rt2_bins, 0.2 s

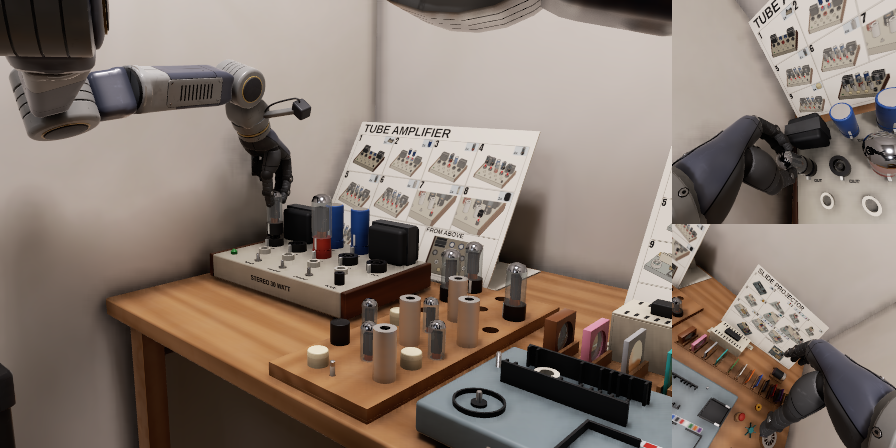R 481 -312 332, 0 0 -100, 100 0 0, 96, tips 15 -12 123, 21 106 124, 4 106 125, -13 107 122, -28 104 102. L 606 517 139, -1 2 -100, -90 -43 0, 23, tips 16 -26 124, 24 -64 125, 6 -64 125, -10 -43 56, -22 -41 51. Base. Camera -147 -355 342, 71 67 -22, 69 -73 0

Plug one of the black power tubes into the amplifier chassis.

0 128 128 128 128 128 128 0 128 128 128 128 128 128 128 128 128 128 128 128 128 128 128 128 128 122 128 128 128 238 130 116 124 127 133 126 127 133 126 128 128 129 128 128 129 128 128 128
